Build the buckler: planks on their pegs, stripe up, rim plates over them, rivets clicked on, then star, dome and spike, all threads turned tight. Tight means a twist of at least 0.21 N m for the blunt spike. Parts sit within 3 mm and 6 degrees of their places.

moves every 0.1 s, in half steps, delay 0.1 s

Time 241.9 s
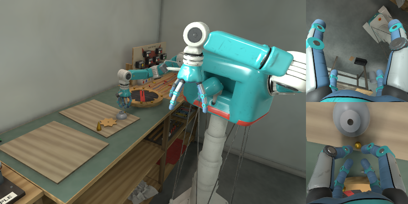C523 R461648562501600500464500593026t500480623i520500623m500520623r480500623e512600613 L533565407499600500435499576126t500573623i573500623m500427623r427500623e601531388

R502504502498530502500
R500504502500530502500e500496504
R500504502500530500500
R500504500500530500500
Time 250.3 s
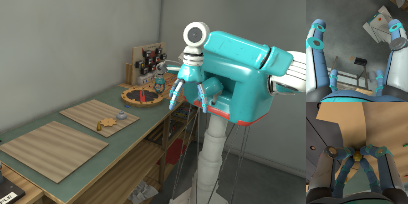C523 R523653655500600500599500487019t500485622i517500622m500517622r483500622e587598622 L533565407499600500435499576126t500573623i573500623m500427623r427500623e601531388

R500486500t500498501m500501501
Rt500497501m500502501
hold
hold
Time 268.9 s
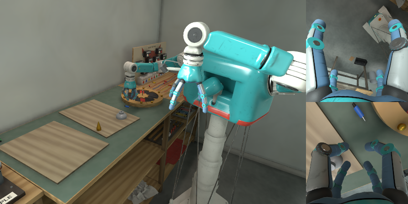C523 R468638573500600501595500470041t500472623i527500623m500527623r473500622e522592624 L533565407499600500435499576126t500573623i573500623m500427623r427500623e601531388

R462496391498470500500r498500501e408484440
R470498412500476500500m500501500
R478502434498480500500
R487512461498488502500
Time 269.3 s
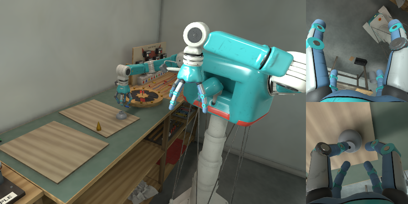C523 R460638551500600501600500491044t500471623i528500623m500529623r471500623e503590611 L533565407499600500435499576126t500573623i573500623m500427623r427500623e601531388

R495520484
R500514496
hold
hold
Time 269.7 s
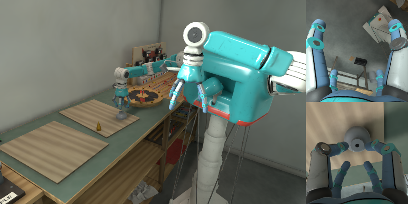C523 R459641547499600500600501494044t500471623i529500623m500528623r471500623e500592607 L533565407499600500435499576126t500573623i573500623m500427623r427500623e601531388

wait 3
R504496502
hold
hold
R500498502
hold
R500498502500498500500
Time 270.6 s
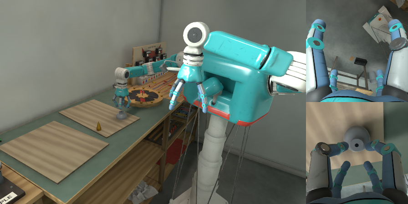C523 R459641547499600500600501494044t500471623i529500623m500528623r471500623e500592607 L533565407499600500435499576126t500573623i573500623m500427623r427500623e601531388

R500504502500496500500
R500510502500492498500
R500520502500486498500
R500528500500480500500
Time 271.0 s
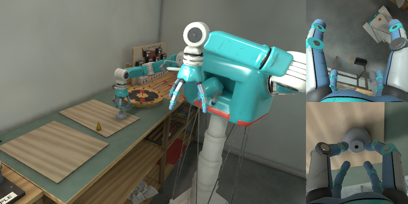C523 R459643548500600500600500498044t500471623i529500623m500528623r471500623e500593607 L533565407499600500435499576126t500573623i573500623m500427623r427500623e601531388

R500532502500480500500
R500530502500486500500
R500526502500492500500
R500522500
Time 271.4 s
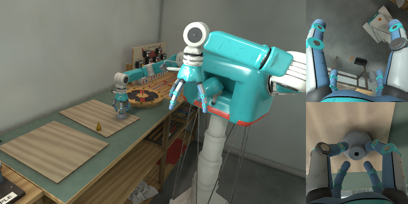C523 R458650548500600500599500511044t500471623i529500623m500528623r471500623e501594606 L533565407499600500435499576126t500573623i573500623m500427623r427500623e601531388

hold
R502502502
hold
hold
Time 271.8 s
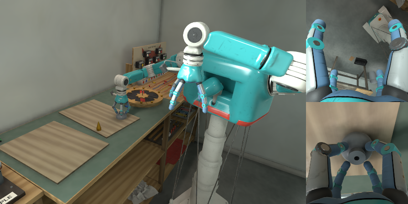C523 R459653548501600500599499512044t500471623i529500623m500528623r471500623e502596606 L533565407499600500435499576126t500573623i573500623m500427623r427500623e601531388

R500496500
hold
hold
R500496500
hold
R500498500
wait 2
Rt500508500i492500500m500492500r509500500
Rt500504500i497500500m500498500r503500499
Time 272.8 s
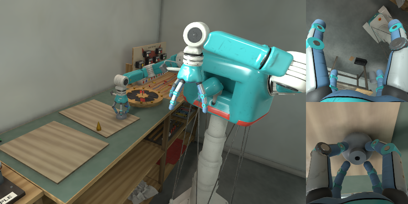C523 R458652548500600500599500511044t500471623i529500623m500528623r471500623e501596606 L533565407499600500435499576126t500573623i573500623m500427623r427500623e601531388

Rt500505499i492500498m500492498r508500498
Rt500504500i495500500m500495500r506500500
Rr504500500
Rt500503501i500500501m500500501r500500501
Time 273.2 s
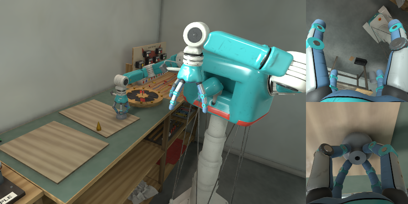C523 R458652548500600500599500511032t500477622i522500622m500522622r478500622e501596606 L533565407499600500435499576126t500573623i573500623m500427623r427500623e601531388

Rt500501500m500499500r501500500
Rt500504498i493500497m500493497r507500497
Rt500508496i486500494m500486494r514500494
Rt500511495i482500492m500482492r517500492
